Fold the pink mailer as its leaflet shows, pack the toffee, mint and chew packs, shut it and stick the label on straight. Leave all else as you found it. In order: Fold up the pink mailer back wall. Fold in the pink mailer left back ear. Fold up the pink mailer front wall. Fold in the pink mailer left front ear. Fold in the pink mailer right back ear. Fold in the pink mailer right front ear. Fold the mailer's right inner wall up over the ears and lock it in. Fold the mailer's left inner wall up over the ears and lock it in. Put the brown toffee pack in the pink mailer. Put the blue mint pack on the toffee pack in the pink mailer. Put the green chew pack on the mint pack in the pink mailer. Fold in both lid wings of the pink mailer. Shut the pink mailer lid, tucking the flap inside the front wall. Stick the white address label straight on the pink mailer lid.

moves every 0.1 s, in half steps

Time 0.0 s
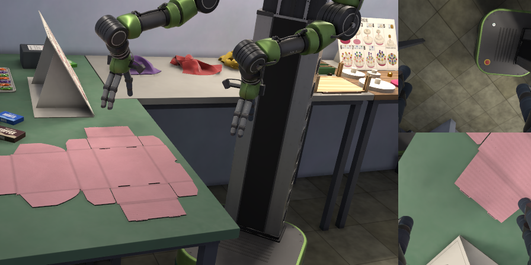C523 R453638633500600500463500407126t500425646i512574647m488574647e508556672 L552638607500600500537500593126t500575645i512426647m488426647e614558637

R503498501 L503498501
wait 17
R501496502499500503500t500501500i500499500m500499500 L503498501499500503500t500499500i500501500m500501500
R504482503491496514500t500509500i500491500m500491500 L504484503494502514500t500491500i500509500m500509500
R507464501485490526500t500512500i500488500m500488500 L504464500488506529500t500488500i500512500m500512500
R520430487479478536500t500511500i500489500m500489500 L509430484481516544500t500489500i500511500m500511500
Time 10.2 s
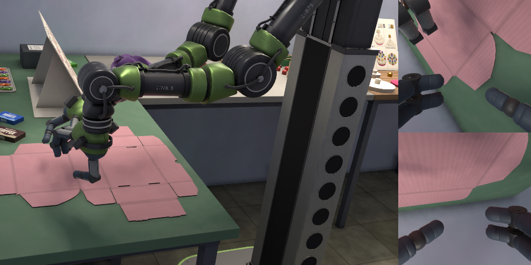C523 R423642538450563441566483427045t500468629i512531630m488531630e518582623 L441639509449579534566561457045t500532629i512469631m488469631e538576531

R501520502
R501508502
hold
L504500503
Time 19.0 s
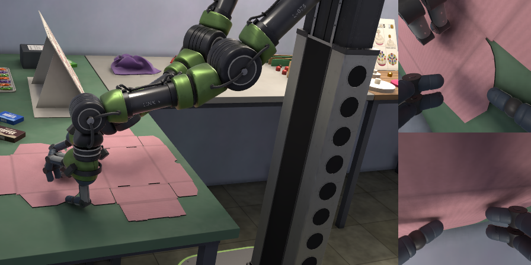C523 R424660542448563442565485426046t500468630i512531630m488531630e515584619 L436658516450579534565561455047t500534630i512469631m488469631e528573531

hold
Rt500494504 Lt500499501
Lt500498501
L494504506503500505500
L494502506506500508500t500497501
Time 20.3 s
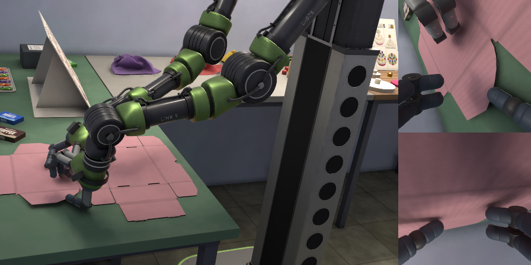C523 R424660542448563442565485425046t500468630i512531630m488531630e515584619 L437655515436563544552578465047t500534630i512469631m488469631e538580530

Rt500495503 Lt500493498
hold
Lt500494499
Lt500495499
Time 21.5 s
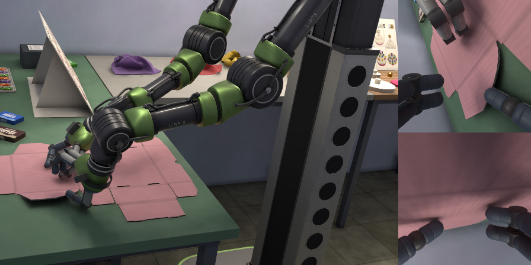C523 R424660542448563442565485426046t500468629i512531630m488531630e514584619 L437653515431555547546583469044t500531629i512469631m488469631e542582530

L497484506507500512500
L500484504507500510500t500502500
L502484504508500511500t500503500
L502484504508500511500t500503500
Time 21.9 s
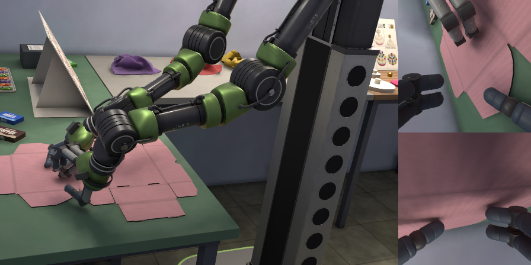C523 R424660542448563442565485426045t500469629i512531630m488531630e514584619 L437649516427548550540588473044t500530629i512469631m488469631e544583530

L502484504509500513500
L501482506510500515500
L499482507510500515500
Rt500495504 L498484510508500511500
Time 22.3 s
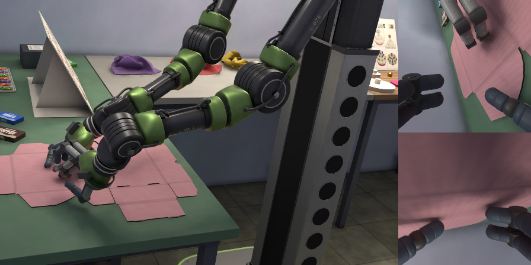C523 R424660542448563442565485426045t500469629i512531630m488531630e514584619 L437646517424539552532592478045t500531629i512469631m488469631e547585530

L498488510503502505500
L502498495492502489500
L505512479479502468500
L509526475469506455500
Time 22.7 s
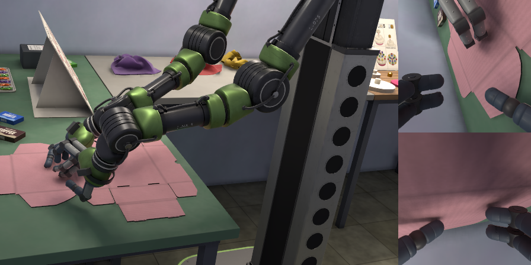C523 R424660542448563442565485426045t500468630i512531630m488531630e514584619 L437647516428548550540588473045t500531629i512469631m488469631e546584530

L514538479465510451500
L514542488465514455500
L511540494468516461500
L506528499478512471500
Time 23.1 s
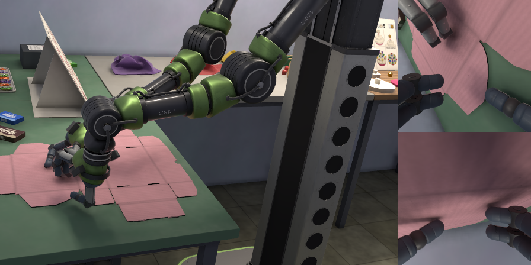C523 R424660542448563442565485425045t500469630i512531630m488531630e515584619 L440653514445571544555571456045t500531629i512469631m488469631e537580530

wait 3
L500500500
Rt500495503
hold
hold
L497504499
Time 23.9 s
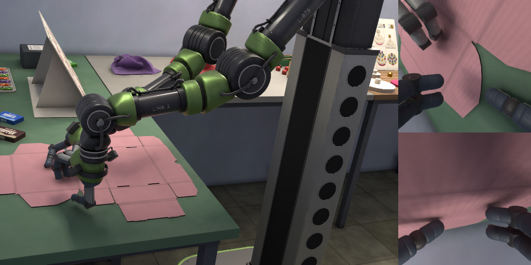C523 R424660542448563442565485425045t500468630i512531630m488531630e515584620 L440655514451577542558564450045t500531629i512469631m488469631e534578530

hold
hold
hold
hold
L490512503496490497500
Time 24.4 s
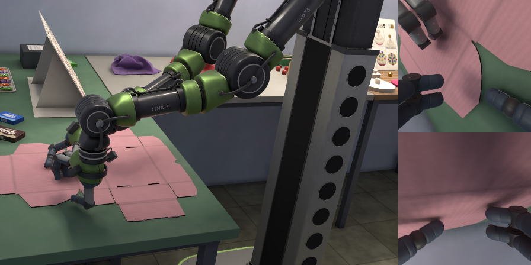C523 R424660542448563442565485425045t500468630i512531630m488531630e515584620 L440656513451577542558564450045t500531629i512469631m488469631e534577530

L480522506494480494500
L475524509
L476516511498488496500
L479508511
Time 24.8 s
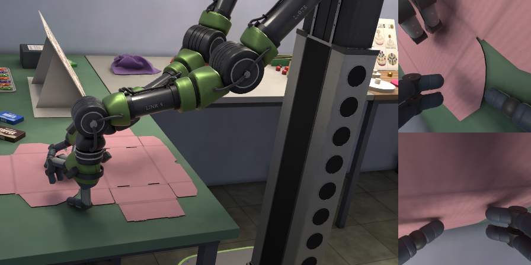C523 R424660542448563442565485426045t500468630i512531630m488531630e515584619 L437659514450579536564562454044t500531629i512469631m488469631e529574530

L484506513t500501501
L486504512500500500500t500502501
L488502511t500502502
hold
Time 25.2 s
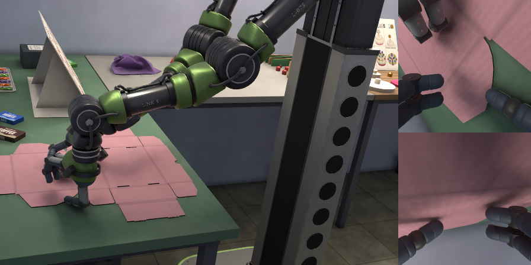C523 R424660542448563442565485426046t500467630i512531630m488531630e514584619 L435659515450579535565561455045t500532628i512469631m488469631e527572530

Rt500496502
L490506507t500500502
hold
Rt500497502
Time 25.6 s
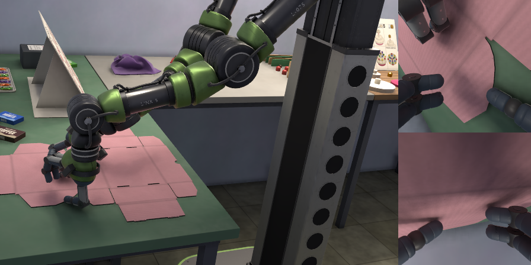C523 R424660542448562442565485426047t500467630i512531630m488531630e514584619 L435658515450580534566560455046t500533629i512469631m488469631e526572530

Lt500499502
L493504508503502505500
Rt500498502 L493502508507502510500
L495498507511502517500t500498502
Rt500498503 L495492507516500521500
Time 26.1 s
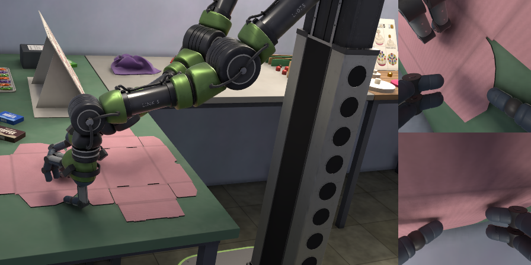C523 R424660542448563442565485426046t500467629i512531630m488531630e514584619 L435658515448577536564563456047t500534630i512469631m488469631e528573530

L497488506519500526500t500496502
Rt500498503 L497486506521500530500
Rt500498503 L498484505521502532500t500494500
L498484508520502528500t500492499
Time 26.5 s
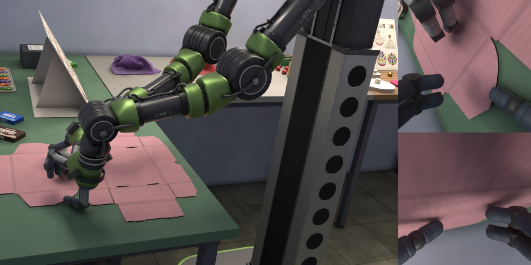C523 R424660542448563442565485426046t500468629i512531630m488531630e514584619 L435655515438566543554575463050t500537632i512469631m488469631e535578529

L498480508519500526500t500491498
Rt500499502 L496478509518500525500t500490498
L497478511515500524500t500490498
Rt500500502 L495478512514502522500t500490498
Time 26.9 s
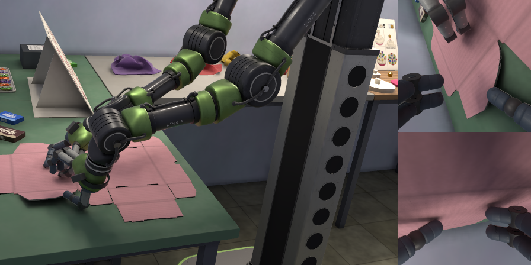C523 R424660542448563442565485426047t500467630i512531630m488531630e514584619 L436652515431554548544584470046t500533630i512469631m488469631e541581529

L494478514513502520500
Rt500501502 L494476514512500518500
L493476513511500517500t500498500
L495478512510500515500t500501501
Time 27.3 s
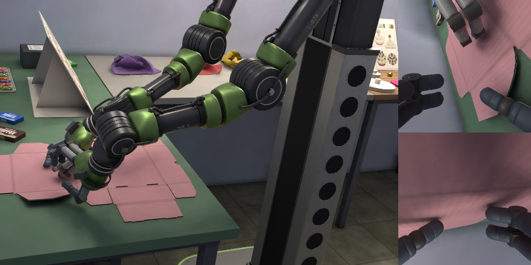C523 R423660542448563442565485426045t500468630i512531630m488531630e514584619 L435648517426543551535590475039t500525628i512469631m488469631e544583530

Rt500500502 L501482511508500511500t500505501
L501484511507500510500t500506501
L504494500498500496500
L509508479484502479500
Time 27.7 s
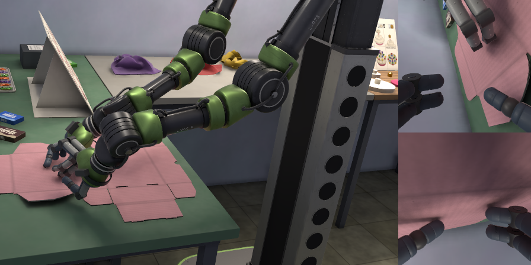C523 R423660542448562442565485426045t500468630i512531630m488531630e514584620 L435645519424538553531593478044t500530629i512469631m488469631e546584530

L515524469473504462500
L516536471466508453500
L516542483466514453500
L513542491465516455500
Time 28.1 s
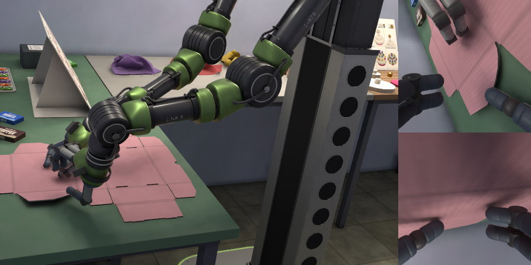C523 R423660542448562442565485426045t500468630i512531630m488531630e514584620 L438650514435559548547581465045t500531630i512469631m488469631e540581529

L510532497472514465500
Rt500500501 L506518499
L502508499493504490500
hold
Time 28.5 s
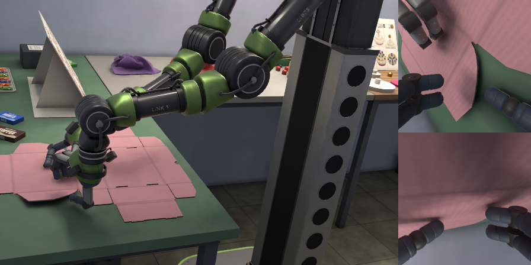C523 R423660542448562442565485426045t500468630i512531630m488531630e514584620 L439655513451576542558565450045t500531630i512469631m488469631e534577530

hold
hold
L487510505498490496500
L472520508494482494500
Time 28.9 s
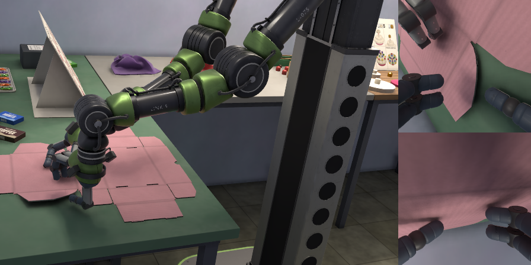C523 R423660542448562442565485426046t500468629i512531630m488531630e514584620 L439656513451577541559564451045t500531630i512469631m488469631e533576529

L468518513495484496500
L471508513500490500500
L482496509508496511500
L491486505516498521500
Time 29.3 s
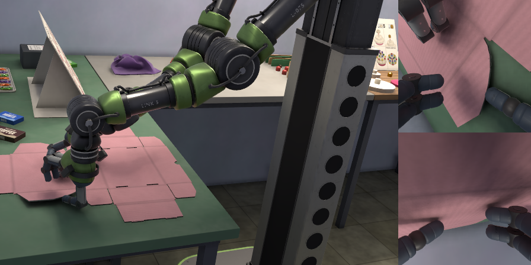C523 R423660542448562442565485426045t500468629i512531630m488531630e514584620 L434658515449577538562564455046t500532630i512469631m488469631e528573530

L497480504520500528500
L497474506522500533500
Rt500501502 L498472513522500533500
L499472514521500532500t500498500
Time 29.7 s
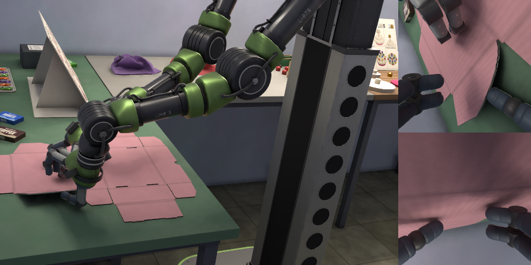C523 R423660542448562442565485426046t500468629i512531630m488531630e514584620 L434654516438565545552576462047t500533630i512469631m488469631e535578529

L499472514520500528500
L499476512516500521500
L503492501506500506500t500497499
R511518503497500495500t500501502 L507506487493502490500
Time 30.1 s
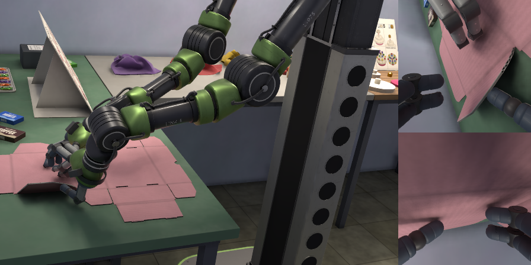C523 R423660542448563442565485426046t500468629i512531630m488531630e514584620 L433650518430550551541586470047t500533630i512469631m488469631e540581530

R514496504497502495500 L515516478481508474500
R524474510497506495500 L519520476472516465500t500497499
R562460523497510495500 L520524482468520461500
R602450538496512497500 L518530491469522462500t500499500
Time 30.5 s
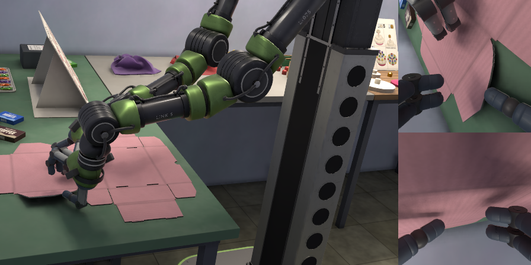C523 R427658543448563443563484424045t500469631i512531630m488531630e519587623 L436654514443567548551574457044t500530629i512469631m488469631e535578529

R639458552497512499500t500500498 L507526501473520471500t500501500
R655468560498512501500t500499498 L493518508481516481500t500502501
R659484560498512501500 L490510507490510490500
R658496558500512500500 L494504506
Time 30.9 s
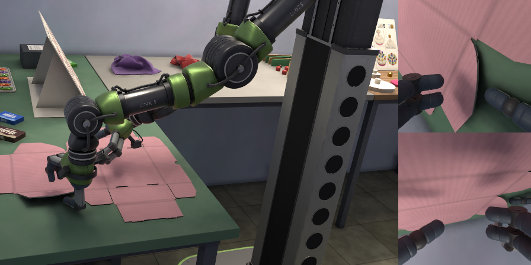C523 R450652552444563446557483420045t500468630i512531630m488531630e535594640 L436658515457579544555561443045t500531630i512469631m488469631e525570528

R658510558500512500500
R656516557500512500500
R645520554500512500500
R622522546500510500500
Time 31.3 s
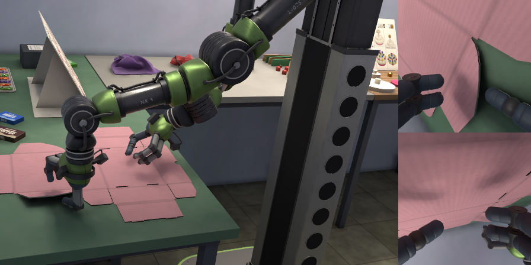C523 R476654561440563451551483416046t500468629i512531630m488531630e543595654 L436658515458580544555560443045t500532630i512469631m488469631e524569528

R581534532
R543546518
R517546507
R506538503
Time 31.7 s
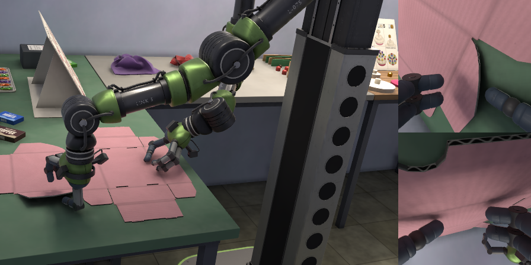C523 R485660565438563452549483414046t500468629i512531630m488531630e544595657 L436658515458580544555560443045t500532630i512469631m488469631e524569528

R505526502499500498500
hold
Rt500499502
Rt500499503
Rt500500502i500499500m500499500
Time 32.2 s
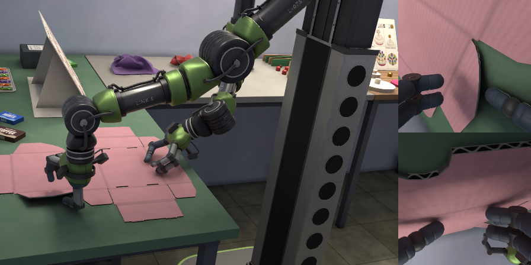C523 R485661565437562453549485414045t500469628i512531630m488531630e543595656 L436658515458580544555560443045t500532630i512469631m488469631e524569528

Rt500502501i500497500m500497500
Rt500504500i500496499m500496499
hold
L502498499
Rt500502501i500497500 L504498498
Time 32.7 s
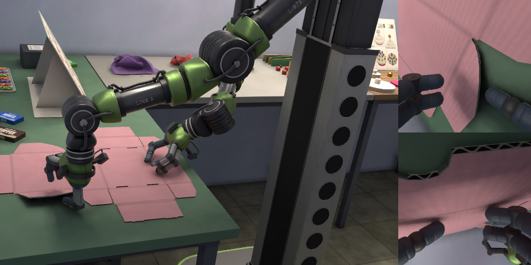C523 R485661565437562453549484414042t500470627i512530630m488527629e544595656 L436658515458580543555560443045t500532630i512469631m488469631e524569528

Rm500501500
Rt500501502i500498501
Ri500498500m500502501
Rt500500502
Ri500499500
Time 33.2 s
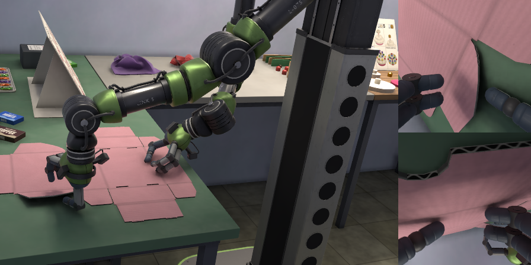C523 R485661565437562453549484414043t500469627i512530630m488529630e544595656 L436658515458580543555560443045t500532630i512469631m488469631e524569528

L494498519501508502500
L484496551505522504500
L477492580508536507500
L479486597515542510500
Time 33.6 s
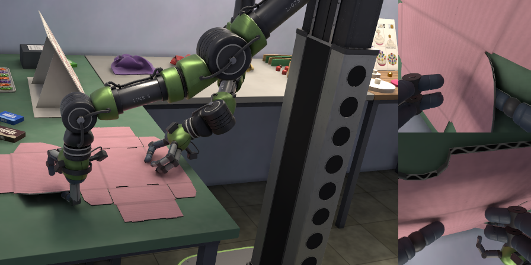C523 R485661565437562453549484414043t500469627i512530630m488529630e544595656 L434658521461578549548562439046t500532630i512469631m488469631e522568529

L492472586517542511500
L511456558520540512500t500498499
L530444531521538514500
L547436520522540520500t500496499
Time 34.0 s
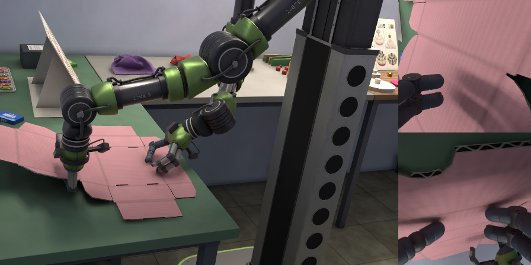C523 R485661565437562453549484414043t500470627i512530630m488529630e544595656 L434652533470570565529571436048t500535630i512469631m488469631e524570531

Rt500500502 L562440519525542525500t500495498
L574448519530538531500
L585464518536532537500t500494498
L594482518540524545500
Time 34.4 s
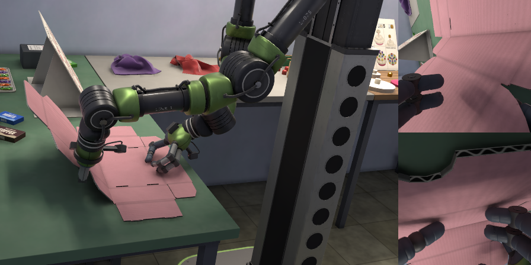C523 R485661565438562453549484414043t500470626i512530630m488529630e544595656 L447642536475551582499585447046t500532629i512469631m488469631e537580532

L597496516536518555500t500495499
Rt500501502i500498500 L595506513531512570500
L593512513515510583500
L592514519497506592500
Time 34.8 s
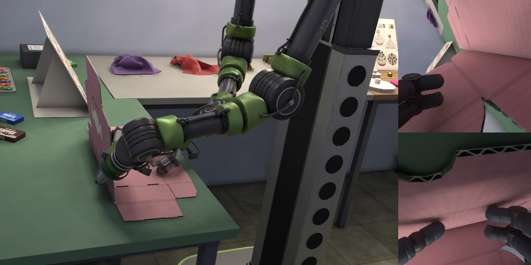C523 R486661565438562453549484414043t500470626i512531630m488529630e544595656 L461642539467527591460583461042t500529629i512469631m488469631e557589535

L586520524478498591500
Rm500499500 L580530530459488581500t500501500
L569538531450482559500
L559542530445480532500t500501501
